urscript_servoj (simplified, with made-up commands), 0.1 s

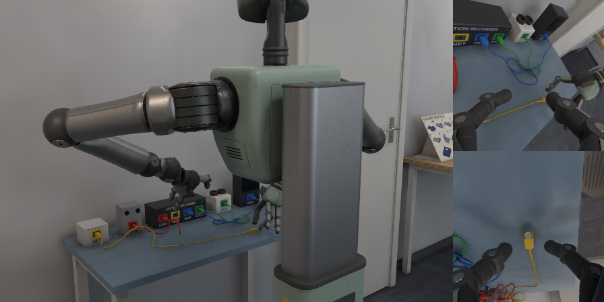R joints 16 61 -35 102 -63 -5 -60, 438 -277 815, 11 48 -87, -97 24 1, 38, tips 0 -29 145, 23 101 130, 0 27 146, -23 102 130. L joints 82 42 -121 122 5 -25 -157, 490 -46 974, 44 -74 -51, -53 -67 52, 41, tips 0 30 144, 23 -103 129, 0 -28 146, -23 -103 129. Torso joints 799. Base. Camera -818 795 1423, 79 -58 -20, -59 -80 -1
right: servoj([0.2787, 1.0671, -0.6135, 1.7731, -1.0926, -0.0950, -1.0403])
right: rq_move(178)
right: set_thumb([0.000, -0.029, 0.145])
right: set_index([0.023, 0.101, 0.130])
right: set_middle([0.000, 0.027, 0.146])
right: set_ring([-0.023, 0.102, 0.130])
left: servoj([1.4229, 0.7251, -2.1041, 2.1226, 0.0899, -0.4381, -2.7428])
left: rq_move(173)
left: set_thumb([0.000, 0.030, 0.144])
left: set_index([0.023, -0.103, 0.129])
left: set_middle([0.000, -0.028, 0.146])
left: set_ring([-0.023, -0.103, 0.129])
set_torso([0.799])
set_base([0.000, 0.000, 0.0000])

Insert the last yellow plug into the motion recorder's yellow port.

right: set_thumb([0.000, -0.028, 0.145])
right: set_index([0.023, 0.103, 0.129])
right: set_ring([-0.023, 0.102, 0.129])
left: servoj([1.4191, 0.7183, -2.0985, 2.1194, 0.0942, -0.4174, -2.7398])
left: rq_move(171)
left: set_thumb([0.000, 0.031, 0.144])
left: set_ring([-0.023, -0.102, 0.130])
